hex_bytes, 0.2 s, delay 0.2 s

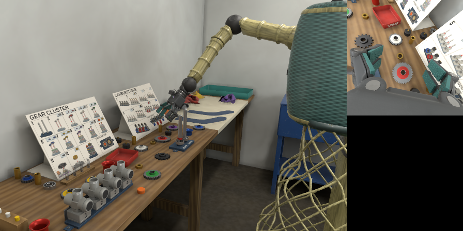R -48 449 1529, -61 72 -32, -46 0 89, 104. Base. Camera 601, 1 28 96, 100 -2 0

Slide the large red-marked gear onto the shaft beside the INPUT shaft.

7138469098567F87B0118800800800
